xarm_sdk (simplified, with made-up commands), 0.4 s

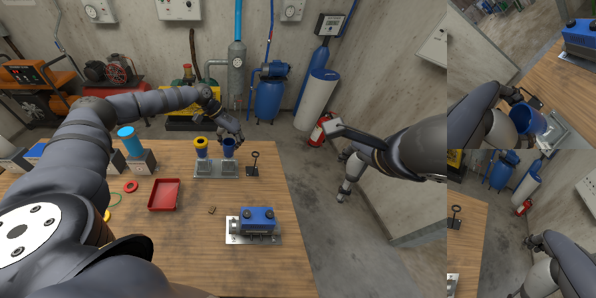R 445 -95 347, 0 0 -100, 100 0 0, 96, tips 15 -12 123, 21 106 124, 4 106 125, -13 107 122, -28 104 102. L 564 251 185, -1 0 -100, -23 97 0, 44, tips 16 -16 124, 24 -75 126, 6 -75 125, -10 -42 56, -22 -42 51. Base. Camera 121 38 668, 61 33 -72, 47 -88 0
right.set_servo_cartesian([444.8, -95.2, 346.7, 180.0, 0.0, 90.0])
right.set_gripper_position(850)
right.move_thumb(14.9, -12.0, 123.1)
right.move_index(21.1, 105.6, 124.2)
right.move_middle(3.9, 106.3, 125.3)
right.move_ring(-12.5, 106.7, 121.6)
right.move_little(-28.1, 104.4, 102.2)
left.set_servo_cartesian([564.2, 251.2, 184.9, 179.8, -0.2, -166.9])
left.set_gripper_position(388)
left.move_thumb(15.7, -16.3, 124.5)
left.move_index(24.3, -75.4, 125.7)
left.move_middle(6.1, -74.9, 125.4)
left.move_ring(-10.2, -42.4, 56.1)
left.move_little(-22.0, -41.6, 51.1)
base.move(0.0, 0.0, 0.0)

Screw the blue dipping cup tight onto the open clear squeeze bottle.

right.set_servo_cartesian([444.8, -95.4, 346.6, 180.0, 0.0, 90.0])
left.set_servo_cartesian([563.6, 249.9, 184.6, 180.1, -0.1, -213.8])
left.set_gripper_position(261)
left.move_thumb(17.1, -39.3, 119.5)
left.move_index(22.9, -63.0, 123.6)
left.move_middle(6.0, -63.6, 122.4)
left.move_ring(-10.6, -41.9, 56.7)
left.move_little(-21.3, -40.8, 51.7)
